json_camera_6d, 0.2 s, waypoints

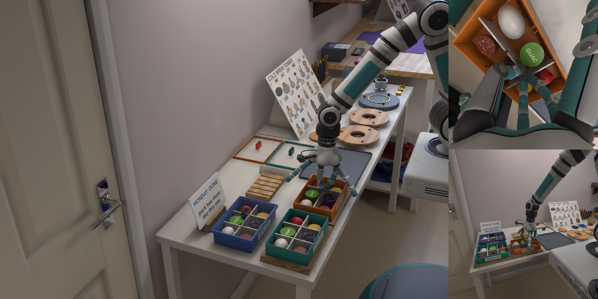R 331 122 1695, 0 93 37, 47 -33 82, 14, tips 0 -15 147, 113 -37 129, 8 12 147, -8 12 147, -113 -37 129. Base. Camera 988, -6 -88 -47
{"arm": {"position": [0.331, 0.122, 1.695], "rotation": [-0.882, -0.176, 0.437, 0.471, -0.327, 0.819], "gripper": 0.014, "thumb": [0.000, -0.015, 0.147], "index": [0.113, -0.037, 0.129], "middle": [0.008, 0.012, 0.147], "ring": [-0.008, 0.012, 0.147], "little": [-0.113, -0.037, 0.129]}, "base": [0.000, 0.000, 0.000]}

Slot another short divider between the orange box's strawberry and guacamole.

{"arm": {"position": [0.329, 0.101, 1.684], "rotation": [-0.882, -0.176, 0.438, 0.472, -0.326, 0.819], "gripper": 0.015, "thumb": [0.000, -0.014, 0.147], "index": [0.112, -0.037, 0.129], "middle": [0.008, 0.013, 0.147], "ring": [-0.009, 0.012, 0.147], "little": [-0.112, -0.037, 0.130]}, "base": [0.000, 0.000, 0.000]}
